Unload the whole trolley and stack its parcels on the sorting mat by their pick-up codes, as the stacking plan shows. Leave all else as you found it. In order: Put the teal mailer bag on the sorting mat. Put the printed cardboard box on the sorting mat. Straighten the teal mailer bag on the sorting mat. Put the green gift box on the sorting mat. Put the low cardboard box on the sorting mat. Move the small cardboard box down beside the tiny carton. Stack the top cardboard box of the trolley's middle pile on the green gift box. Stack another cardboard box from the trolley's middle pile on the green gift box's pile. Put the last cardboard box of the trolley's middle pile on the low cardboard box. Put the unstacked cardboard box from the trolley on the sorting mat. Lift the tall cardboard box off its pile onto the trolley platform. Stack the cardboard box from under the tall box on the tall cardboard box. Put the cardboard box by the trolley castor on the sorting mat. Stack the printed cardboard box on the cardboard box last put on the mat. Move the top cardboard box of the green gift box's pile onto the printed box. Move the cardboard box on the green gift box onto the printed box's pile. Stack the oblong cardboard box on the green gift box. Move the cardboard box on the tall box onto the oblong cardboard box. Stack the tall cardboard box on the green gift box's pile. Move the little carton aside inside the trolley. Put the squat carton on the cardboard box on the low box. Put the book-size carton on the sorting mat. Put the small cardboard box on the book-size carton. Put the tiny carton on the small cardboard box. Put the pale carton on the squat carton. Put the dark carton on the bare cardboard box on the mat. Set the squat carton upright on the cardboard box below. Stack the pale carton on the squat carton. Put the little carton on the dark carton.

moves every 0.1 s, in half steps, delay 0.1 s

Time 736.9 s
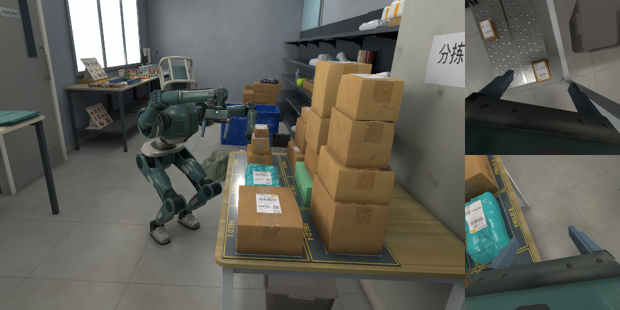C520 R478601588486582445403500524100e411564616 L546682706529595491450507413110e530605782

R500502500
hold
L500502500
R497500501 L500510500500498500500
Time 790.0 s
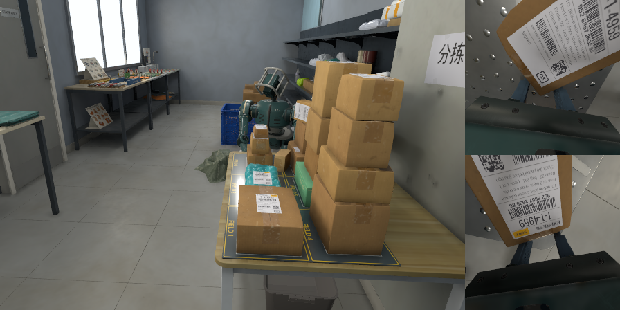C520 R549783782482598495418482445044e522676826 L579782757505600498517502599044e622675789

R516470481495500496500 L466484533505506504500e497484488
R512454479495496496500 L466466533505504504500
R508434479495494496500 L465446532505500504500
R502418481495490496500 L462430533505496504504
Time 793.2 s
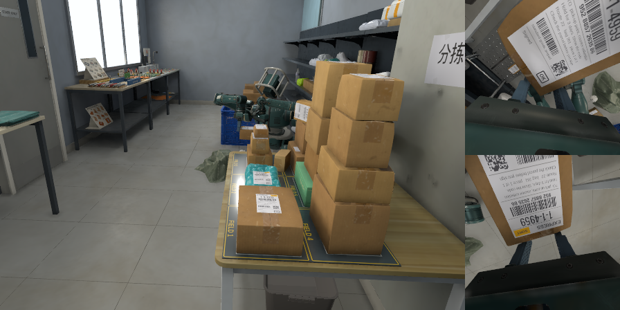C520 R511636766495599484492483402046e475595838 L550637776503600503434500575044e622597778

R505406494498476499500 L466404506498482504500e458448536
R505404494498476499500 L466404506498482504500e459440544
R505404494498476499500 L466404506500482504500e455444547
R507408495498478499500 L467408504501482503500e452446554
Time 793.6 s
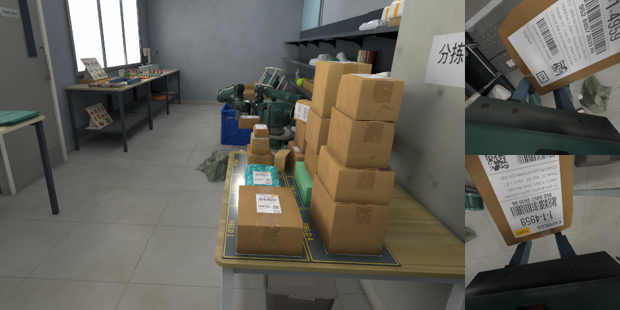C520 R507616763497598483505483402047e481589837 L545617778503600503425500566044e614586786

R509420495499478497500 L470418503499484502500e452456554
R512430499499480497500 L473432500498486504500e454472545
R513448502498484499500 L477452498498490504500
R516466503 L482470496498494504500
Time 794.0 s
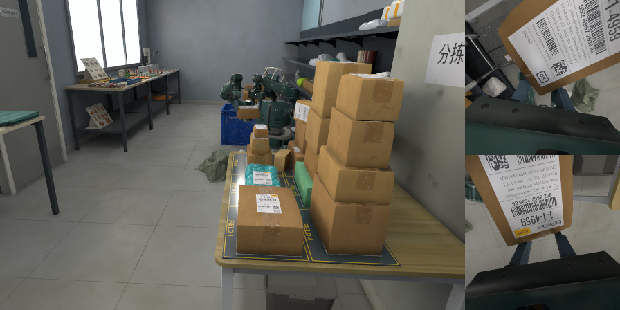C520 R505603761499598482513483402047e487585835 L542604780503600503420500559044e607579794

R520482505500490500500
L490496493
hold
hold
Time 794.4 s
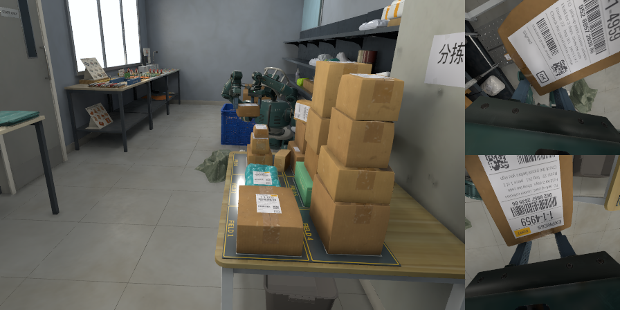C520 R505600761499598482514483403047e490583835 L541601780503600503419500558044e605578796

hold
B500498502
B501495503
B502492505
B502490507
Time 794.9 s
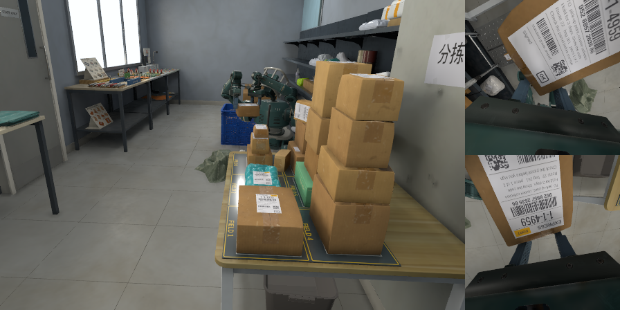C520 R504600761499598482515482403047e489583834 L540601780503600503418500558044e604578797

B503488509
B503486511
B504483513
B504480514
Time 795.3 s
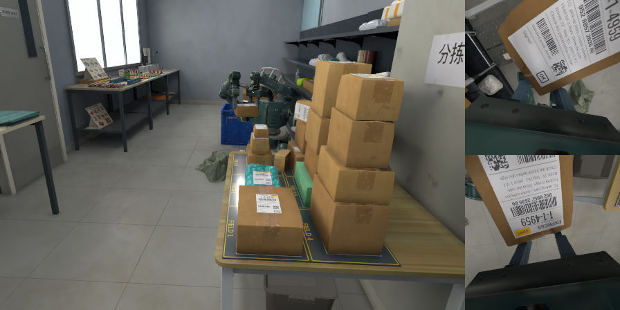C520 R501600758499598482518482403047e483583832 L537601779502600503416500555044e600578798

B504479515
B505477517
B506475519
B506472520
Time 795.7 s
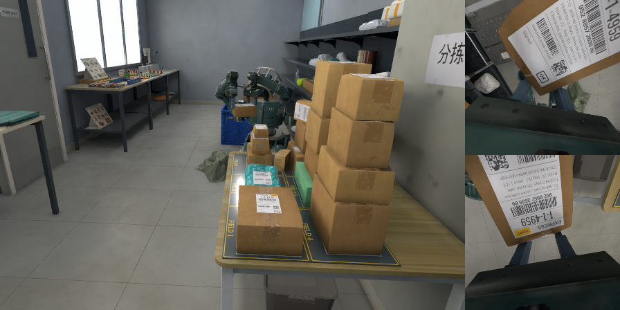C520 R497600755500598482523482404047e476583828 L532601778502600504414500550044e594578800

B506470521
B507469523
B508468524
B508467525
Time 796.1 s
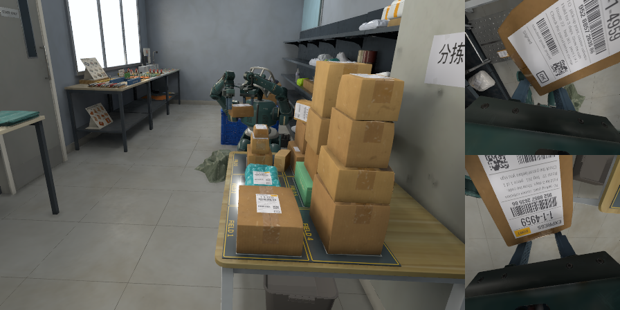C520 R492600751501598482530482406047e466583822 L525601776502600504410500544044e585578802

B508465526
B508464526
B508463527
B508462528
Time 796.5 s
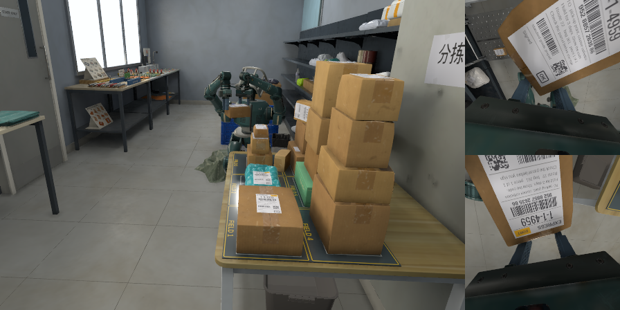C520 R487600746503598482536482409047e457583816 L518601773502600504407500538044e578578804

B509461529
B509461528
B509461529
B509461529
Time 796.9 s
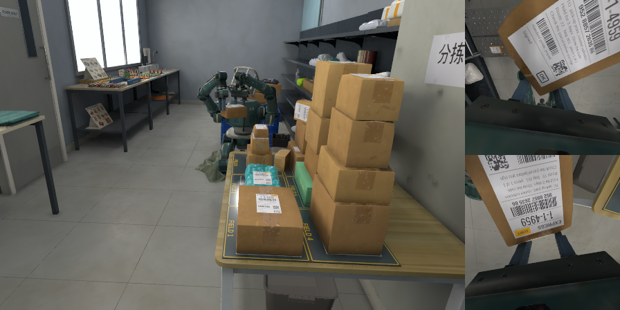C520 R481600739504598483545482413047e443583804 L509601769501600504404500528044e564578805

B509461529
B509460529
B509460529
B509461528
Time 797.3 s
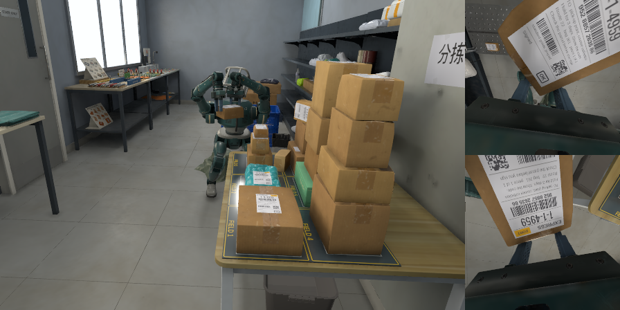C520 R476600732506598483553482417047e433583794 L502601764501600504402500520044e553578805

B509462528
B509463528
B508464527
B508465526
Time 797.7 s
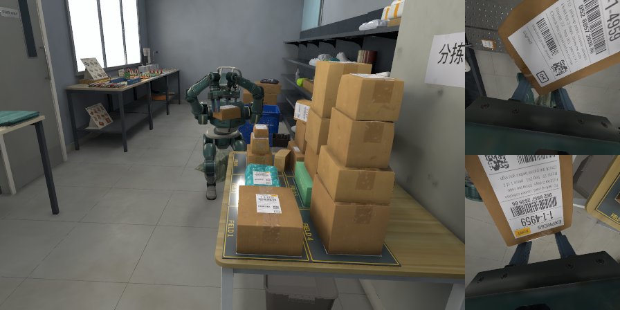C520 R473600726507598484559482421047e426583785 L496601760501600504401500512044e545578805

B507467524
B507467524
B507469523
B507471521
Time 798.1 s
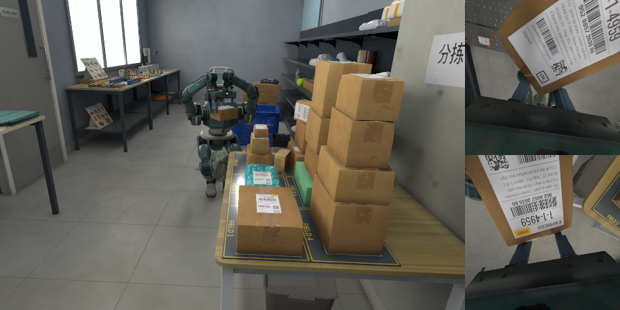C520 R470600719508598484565482426047e418583775 L490601755501600504400500505044e536578804

B506473520
B505475518
B505477517
B505478516
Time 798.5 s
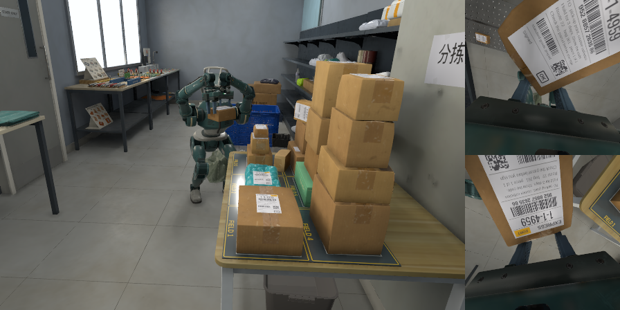C520 R467600713509598485569482430047e412583764 L485601750500600504400500498044e527578802

B504481514
B503484512
B503486510
B503488509
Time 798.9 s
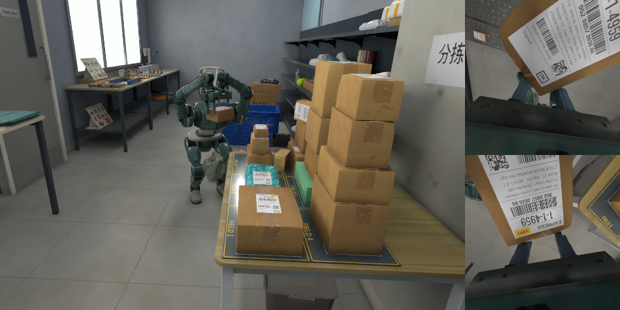C520 R466600710510598485572482433047e409583758 L483601748500600504400500495044e522578800

L494500488497498501500 B502490507
B501493505
B501496503
hold
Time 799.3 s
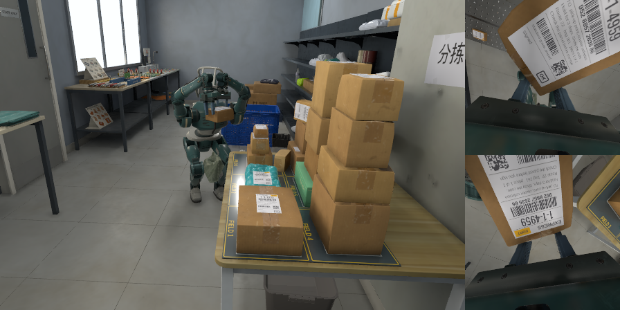C520 R466600708510598485573482434047e407583756 L481601746500600504400500493044e520578800

B502498500
L496498489 B506496500
B511492500
R511498519 B516489500
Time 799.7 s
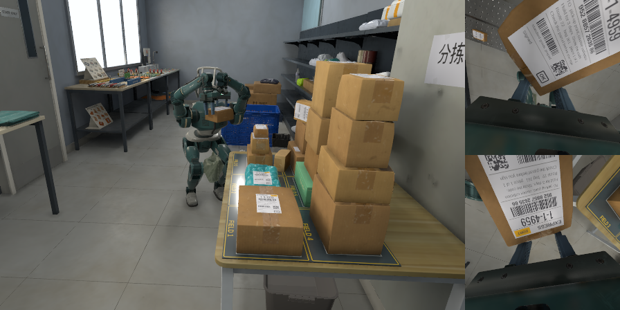C520 R465600705510598485573482434047e407583753 L481601743500600504400500493044e519578797

B521486500
B526483500
B530480500
B534478500
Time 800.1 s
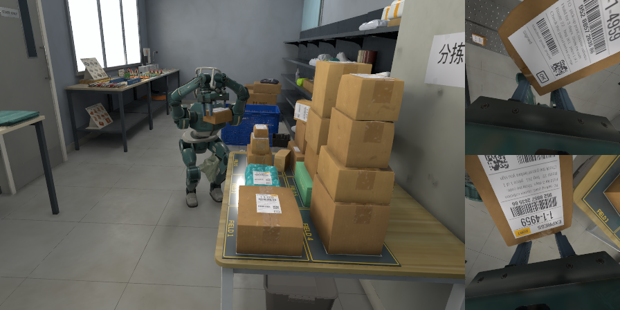C520 R462600695510598485573482434047e404583744 L478601733500600504400501493044e517578788

B537475500
B540473500
B544471499
B548469499
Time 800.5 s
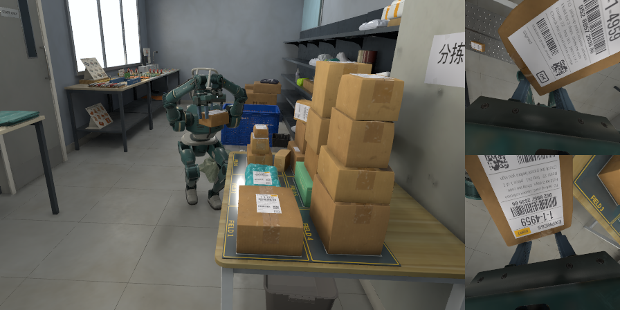C520 R458600675510598485573482434047e400583726 L473601713500600504400501493044e513578769

B550466500
B552465500
B554464500
B557463500
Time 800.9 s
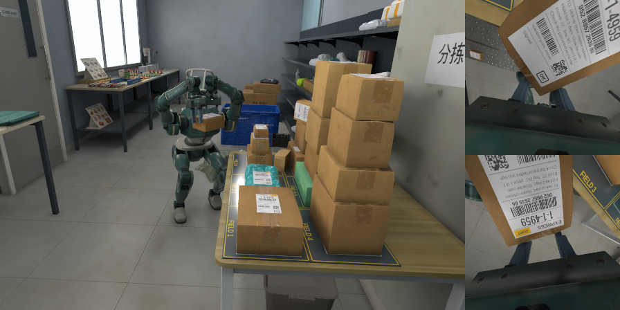C520 R451600649510598485573482434047e394583700 L467601687500600504400501493044e506578744

B557462500
B558461500
B559460499
B559461499
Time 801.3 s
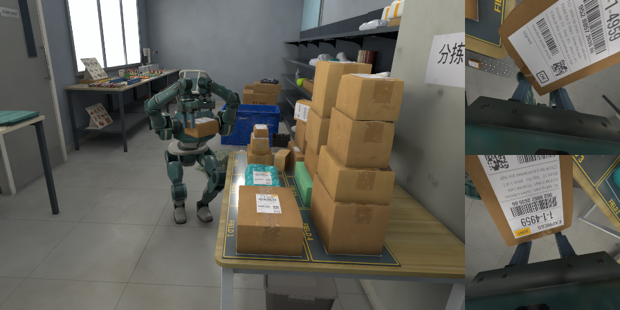C520 R443600615510598485573482434047e385583663 L459601653500600504400501493044e498578707

B558462500
B556462500
B556462500
B555463500
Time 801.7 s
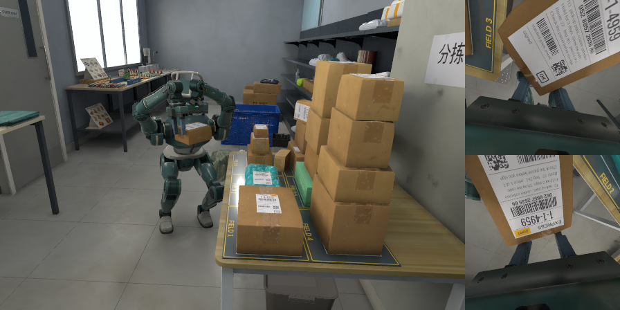C520 R437600590510598485573482434047e379583641 L453601628500600504400501493044e492578684

B552465500
B550467500
B548468499
B545470499
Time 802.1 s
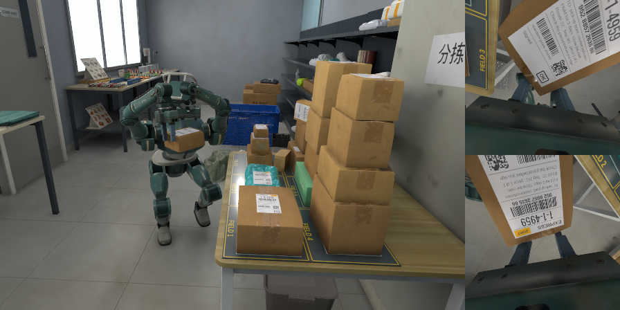C520 R429600560510598485573483434047e371583608 L445601598500600504400501493044e484578651

B542472500
B538475500
B534478500
B530480500
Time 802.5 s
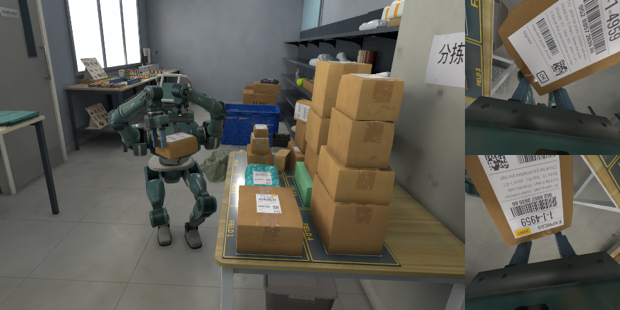C520 R425600542510598485573483434047e367583592 L441601580500600504400501493044e480578635

B526483500
L496500489 B521486500
B516489500
B512492500
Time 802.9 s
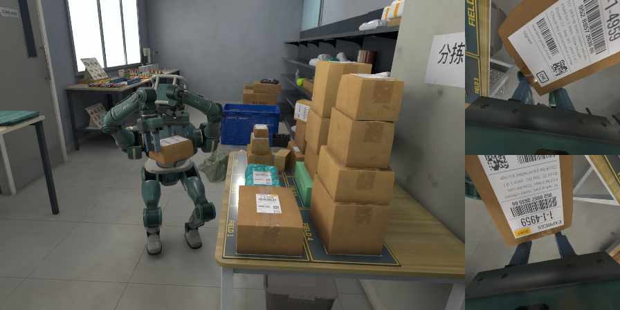C520 R422600530510598485573483434047e364583578 L438601567500600504400500493044e477578622

B507495500
B503498500
B505498504
B511495510
